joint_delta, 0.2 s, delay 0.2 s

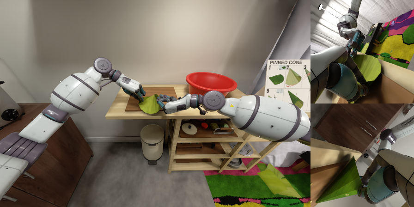R joints 104 58 -74 118 -62 17 38, 749 -29 98, 83 56 -3, -54 80 -26, 0, tips 20 51 152, 25 65 154, 9 55 82. L joints 94 36 -40 91 104 -82 -78, 793 88 63, 30 -36 -89, 43 88 -21, 0, tips 21 -47 153, 25 -67 156, 9 -55 83. Torso joints 277. Base. Head 0 36. Camera 266 0 403, 81 0 -58, 0 -100 0

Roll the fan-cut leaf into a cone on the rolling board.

Rt505524490i504476488m500501497 L500500500500500500500508t500511500i499488500m500501506 B500500500
